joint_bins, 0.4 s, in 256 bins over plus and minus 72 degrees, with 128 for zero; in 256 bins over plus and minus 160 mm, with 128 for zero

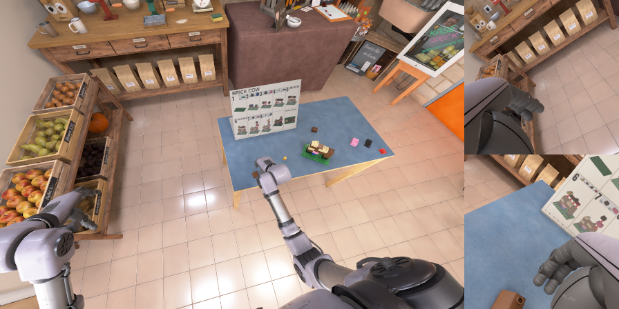R joints -5 1 104 -4 -61 7, 455 -289 51, 0 -1 -100, 99 -11 0, 41, tips 15 19 125, 23 75 125, 5 74 125, -11 40 66, -27 38 60. L joints 11 35 130 32 -97 22, 471 365 308, 0 0 -100, -100 0 0, 96, tips 15 12 123, 26 -105 124, 5 -106 125, -16 -106 122, -40 -102 103. Torso joints 528. Base. Head -23 62. Camera 219 -25 842, 43 -18 -88, -39 -92 0

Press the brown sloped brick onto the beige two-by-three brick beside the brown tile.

128 123 127 126 129 125 108 128 128 128 128 128 128 128 128 128 128 128 128 128 128 128 128 128 128 128 128 128 255 128 128 128 128 128 128 128 128 128 128 128 128 128 128 128 128 128 128 128 128 128
